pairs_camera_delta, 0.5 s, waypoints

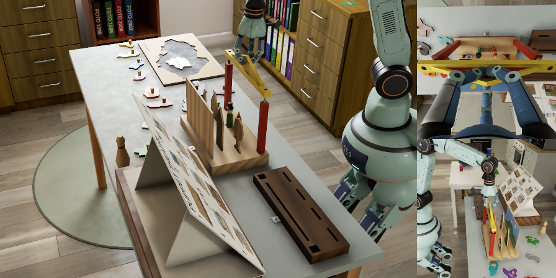R 133 -260 1598, -4 82 57, -17 55 -82, 7, tips 0 -9 145, 6 2 146, -17 9 147. Base. Camera 1878, 1 -82 -58

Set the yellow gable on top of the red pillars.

position x=+0 y=+14 z=+10 rotation rx=+0.0 ry=+0.0 rz=-0.1 grip=-7 thumb thumb_x=+0 thumb_y=+6 thumb_z=-3 index index_x=-8 index_y=-3 index_z=-4 middle middle_x=+10 middle_y=-7 middle_z=-5 | base forward=+0 left=+0 turn_left=+0.0
